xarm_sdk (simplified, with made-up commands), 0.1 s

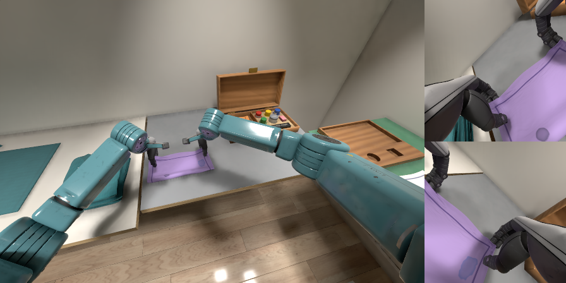R 636 -101 30, -8 0 -100, 100 -1 -8, 29, tips 15 24 124, 21 68 126, 4 69 125. L 630 99 31, -9 0 -100, -100 1 9, 31, tips 15 -25 124, 21 -69 125, 3 -71 126. Base. Head -14 43. Camera 174 -20 522, 70 -18 -69, -25 -97 0
right.set_servo_cartesian([635.9, -100.6, 30.2, -175.6, 0.0, 89.7])
right.set_gripper_position(257)
right.move_thumb(15.1, 24.4, 124.3)
right.move_index(21.3, 68.4, 125.6)
right.move_middle(4.1, 68.6, 125.3)
left.set_servo_cartesian([629.7, 98.5, 30.7, 175.1, 0.0, -90.4])
left.set_gripper_position(272)
left.move_thumb(15.4, -24.6, 124.4)
left.move_index(20.9, -69.2, 125.4)
left.move_middle(3.3, -71.4, 126.5)
base.move(0.0, 0.0, 0.0)
head.move(-14.3, 43.5)

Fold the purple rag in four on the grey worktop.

right.set_servo_cartesian([636.0, -100.5, 30.2, -175.6, 0.0, 89.7])
right.set_gripper_position(325)
right.move_thumb(15.1, 21.4, 124.3)
right.move_index(21.3, 72.4, 125.6)
right.move_middle(4.3, 73.3, 125.2)
left.set_servo_cartesian([629.7, 98.4, 30.7, 175.1, 0.0, -90.4])
left.set_gripper_position(330)
left.move_thumb(15.3, -19.9, 124.1)
left.move_index(20.9, -72.2, 125.4)
left.move_middle(4.6, -73.1, 125.1)
base.move(0.0, -0.1, 0.0)
